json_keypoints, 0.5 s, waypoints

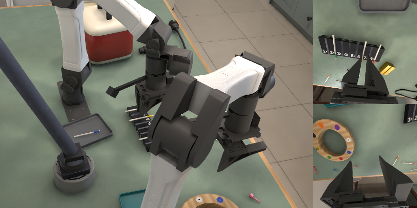R 311 -124 113, 0 -1 -100, 1 100 -1, 75. L 225 145 44, 5 1 -100, -2 100 1, 14. Camera -84 -632 809, 31 68 -66, 93 -36 7
{"right": {"points": [311.1, -122.5, 232.6, 309.9, -171.6, 113.3, 311.2, -76.6, 112.0]}, "left": {"points": [219.1, 143.6, 163.6, 224.9, 162.5, 44.0, 225.5, 128.2, 43.5]}}

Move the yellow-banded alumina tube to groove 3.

{"right": {"points": [310.9, -122.2, 232.6, 309.9, -171.3, 113.3, 311.2, -76.3, 112.0]}, "left": {"points": [222.0, 142.4, 160.2, 228.3, 160.7, 40.5, 229.1, 126.4, 40.3]}}
